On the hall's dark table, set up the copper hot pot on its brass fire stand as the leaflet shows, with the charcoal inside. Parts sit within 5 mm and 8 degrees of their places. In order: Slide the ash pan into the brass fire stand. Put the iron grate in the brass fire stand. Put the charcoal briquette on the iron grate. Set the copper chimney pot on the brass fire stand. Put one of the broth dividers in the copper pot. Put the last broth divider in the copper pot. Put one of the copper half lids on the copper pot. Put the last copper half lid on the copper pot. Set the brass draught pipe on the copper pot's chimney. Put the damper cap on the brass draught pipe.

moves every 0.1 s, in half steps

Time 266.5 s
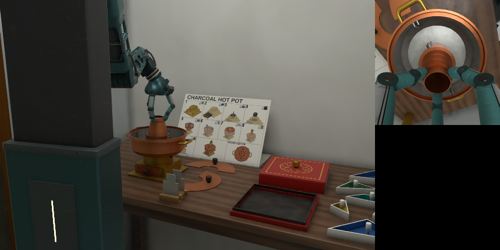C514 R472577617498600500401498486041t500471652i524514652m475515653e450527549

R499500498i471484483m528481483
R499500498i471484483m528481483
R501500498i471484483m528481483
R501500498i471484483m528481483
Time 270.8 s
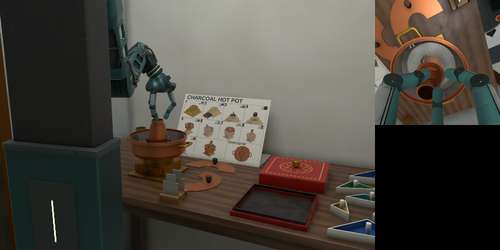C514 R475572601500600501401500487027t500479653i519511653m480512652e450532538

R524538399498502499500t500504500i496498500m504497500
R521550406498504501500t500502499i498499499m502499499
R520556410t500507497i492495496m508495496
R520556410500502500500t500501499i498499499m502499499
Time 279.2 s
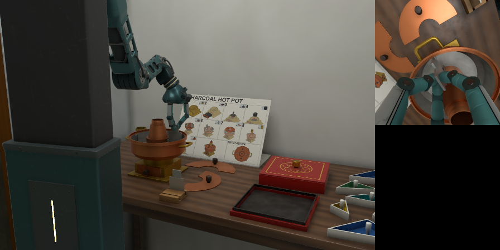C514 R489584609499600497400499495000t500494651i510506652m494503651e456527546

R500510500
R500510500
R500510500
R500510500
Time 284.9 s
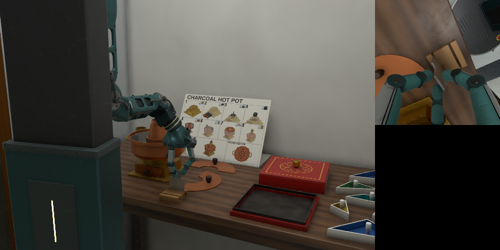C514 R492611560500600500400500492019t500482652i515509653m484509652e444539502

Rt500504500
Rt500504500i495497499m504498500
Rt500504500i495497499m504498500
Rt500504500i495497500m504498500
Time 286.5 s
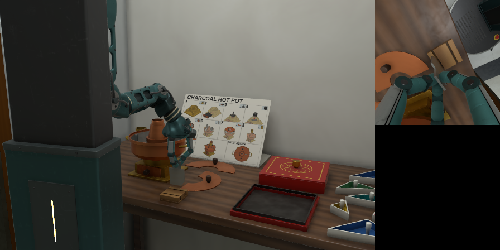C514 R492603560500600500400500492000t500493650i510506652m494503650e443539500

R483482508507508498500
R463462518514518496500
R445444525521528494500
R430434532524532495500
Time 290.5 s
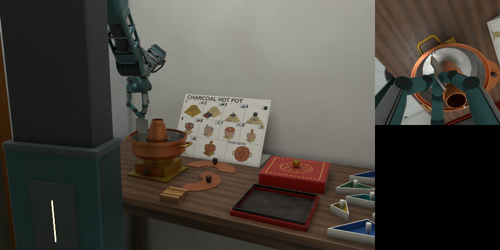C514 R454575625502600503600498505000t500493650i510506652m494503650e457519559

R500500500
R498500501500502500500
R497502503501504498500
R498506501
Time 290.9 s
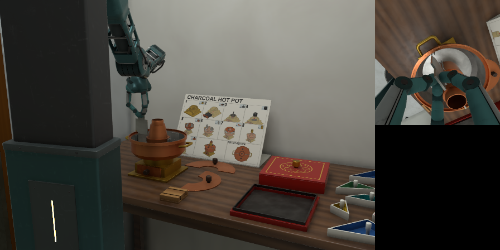C514 R454575625503600504600497504000t500493650i510506652m494503650e457519559

R500510500
R500508500
R500506500
R500506500
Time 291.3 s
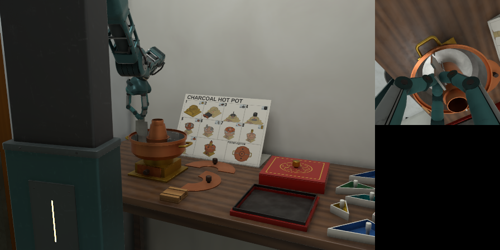C514 R454577625503600503600497504000t500493650i510506652m494503650e457519559

R500506500
R500508500
R500508500
R501508498
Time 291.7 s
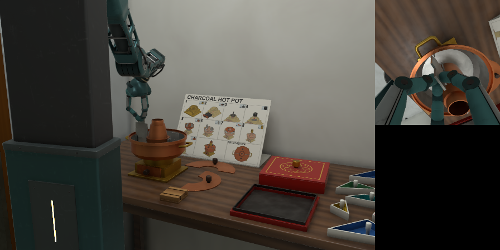C514 R454579625503600503600497504000t500493650i510506652m494503650e457519559

R500506500
R500508500
R500510500
R500510500
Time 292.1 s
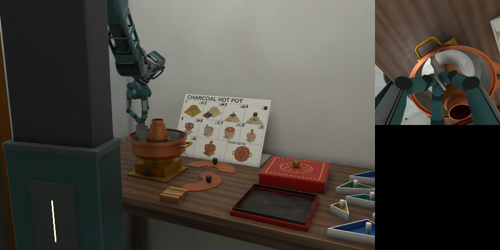C514 R454581625503600504600497504000t500493650i510506652m494503650e457519559

R500510500
R500510500
R500510500
R500510500
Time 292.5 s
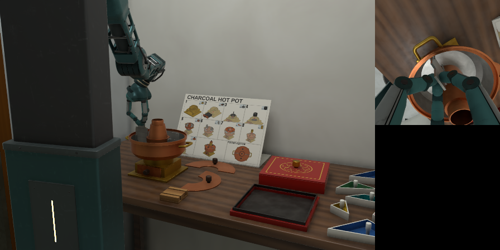C514 R454584625503600504600497504000t500493650i510506652m494503650e457518559

R500510500
R500510500
R500510500
R500510500
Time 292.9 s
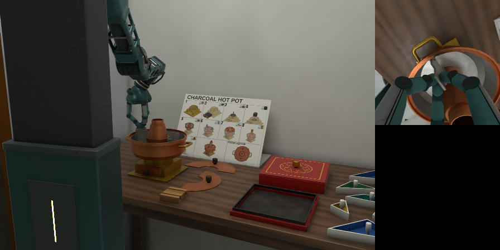C514 R454586625503600503600497504000t500493650i510506652m494503650e457518560

R500510500
R500510500
R500510500
R500510500
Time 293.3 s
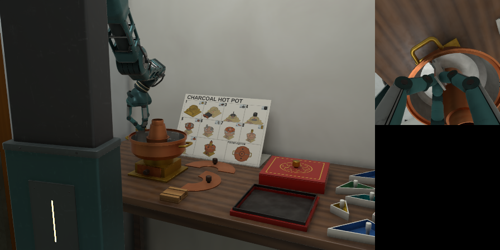C514 R454589625503600503600497504000t500493650i510506652m494503650e457518560

R500510500
R500510500
R501510498
R500510500
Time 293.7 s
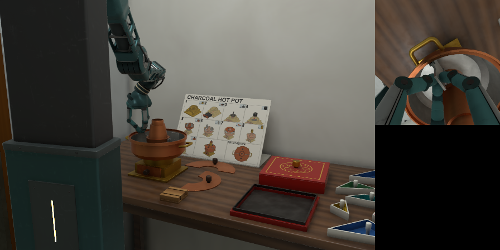C514 R454591625503600504600497504000t500493650i510506652m494503650e457517561

R500508500
hold
hold
Rt500513492i476486482m518489486
Rt500505497i486492491m509495494
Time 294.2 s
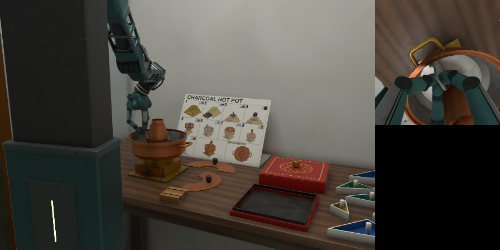C514 R454592625503600504600497504000t500493650i510506652m494503650e457517561

Rt500496501i498499498m497502501
Rt500492503i503502501m493504503
Rt500492503i503502500m492504503
Rt500494502m493504502
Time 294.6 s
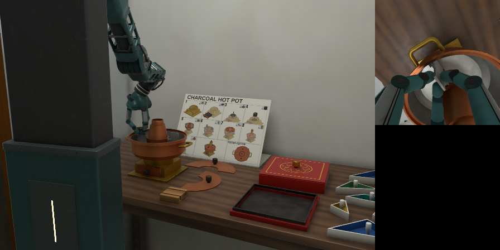C514 R454592625503600504600497504012t500485653i513507652m488507652e457517561

Rt500498501m497502501
Rt500501500i500500501m501500500
Ri499500500
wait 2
R500474500499500502500t500498500i502501500m498501500
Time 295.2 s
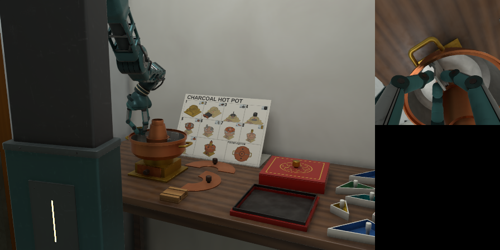C514 R454591625503600503600497504013t500485653i513507652m487507653e457517561

R500446500497500503500
R505424497494504505500t500492500i506504500m493504500
R512412493494508505500t500491500i507504500m492504500
R535426479497522503500
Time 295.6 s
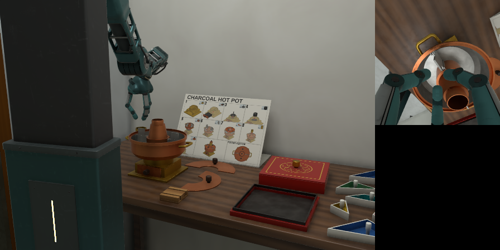C514 R456574624500600501600500499028t500477653i519511652m481511652e458518560

R560454466498540501500
R580478455498552499500
R588494449500556500500
R589500447500556500500
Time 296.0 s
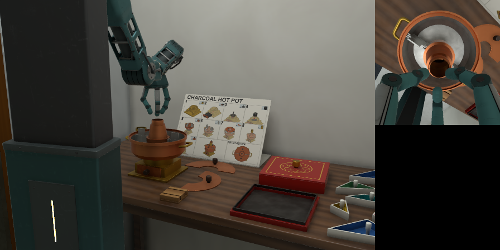C514 R473570614499600501592501461032t500475653i521512653m479512653e464525549

R588504449498556499500
R585518452498556499500
R580534455501554498500
R578544456501550498500
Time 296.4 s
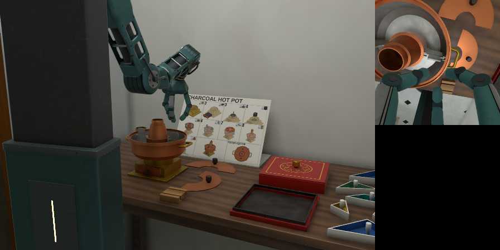C514 R490574605499600501571501430033t500475653i521512653m479512653e467529538

R575552457500548500500
R573560459500546500500
R568564460499544498500
R563568464499542498500
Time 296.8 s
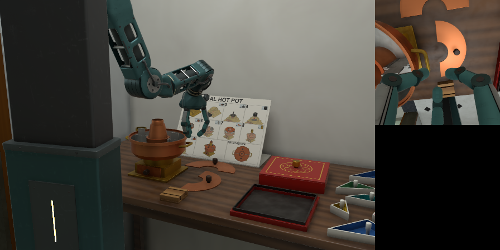C514 R507588594499600500539500408033t500475653i521512653m479512653e469532530

R558574467501538498500
R553578470501534498500
R545576474501530498500
R535560481501522498500
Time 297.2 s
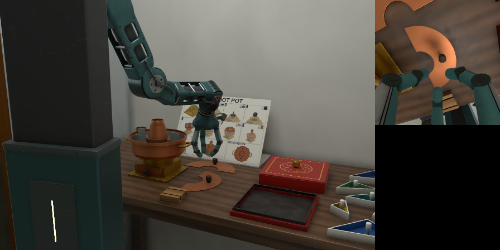C514 R518605588499600500514500401033t500475653i521512653m479512653e472531528

R525540486501514498500
R512520493501508498500
hold
hold
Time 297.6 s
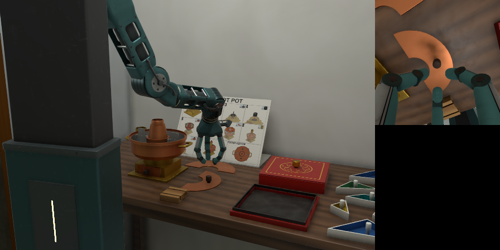C514 R521609587500600500509500400033t500475653i521512653m479512653e474531528

hold
hold
R500510500e502510501
R500524500e502524501
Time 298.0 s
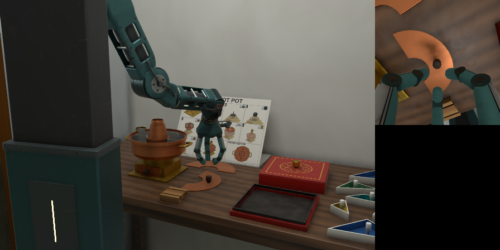C514 R521610587500600500509500400033t500475653i521512653m479512653e474531528

R500530500e500532500
R499524502e500528500
R500512500e500514500
hold
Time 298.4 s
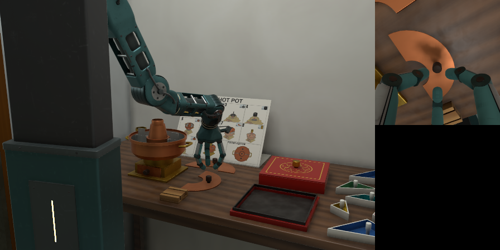C514 R521615587500600500509500400033t500475653i521512653m479512653e474537528

R500500500
hold
hold
R499518502t500503499i498499499m502499499
R501538504t500506497i493496497m507496497
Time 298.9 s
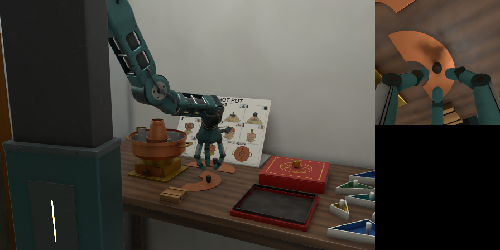C514 R521616587500600500509500400032t500475653i521512652m479512652e475536529

R501546502t500502499i498499499m502499499
R501542502500498500500t500504499i495497498m505497498
R500536500t500507498i492495497m508495497
R500526500500500500500t500508497i490494496m510494496
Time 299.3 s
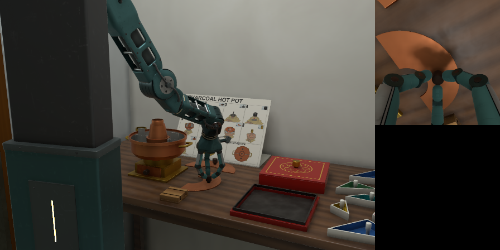C514 R521625587500600500510500401019t500482651i515509650m485509650e480532534

R501514498t500496502i505503503m496502503
Rt500494503i507504504m494503504
R498504499t500494503i508504504m494503503
Rt500500501i499500501m501499501
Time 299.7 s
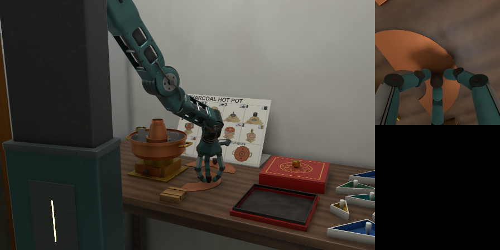C514 R521627587500600500510500400027t500478653i519511653m481511653e482531535

Rt500506499i494497499m506497499
Rt500507499i493496499
Rt500506499i494497499m506497499
Rt500501500i499499500m501499500
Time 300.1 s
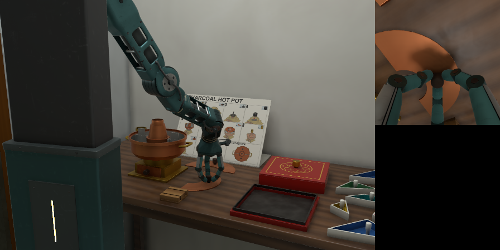C514 R521627587500600500510500400018t500482653i515509653m485509653e481531535

Rt500508496i488493494m512493494
Rt500517490i478487485m522487485
Rt500523486i471484478m529483478
Rt500522487i472484479
Rt500521488
Ri473485480
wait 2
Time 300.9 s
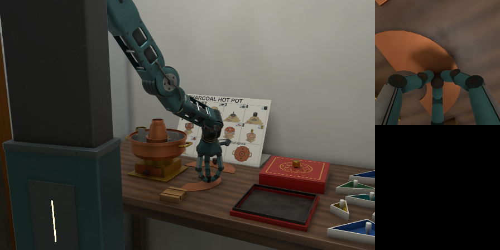C514 R521627587500600500510500400015t500484651i513508652m486508652e481531535

R502476499
R505450497500498500500
R509430490500492500500
R516416482501482498500
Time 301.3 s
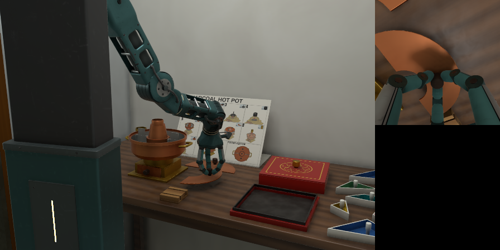C514 R522618586500600500513500401015t500484651i513508652m486508652e477535530

R520406475502462494500
R522404469502444492500
R524404468505434491500
R525414466506430487500
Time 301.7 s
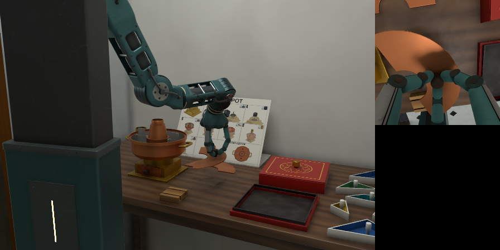C514 R527597580505600504548501412015t500484651i513508652m486508652e477536525

R525454464503428482500
R526496462500424479500
R524520461499424477500
R526530462495424476500
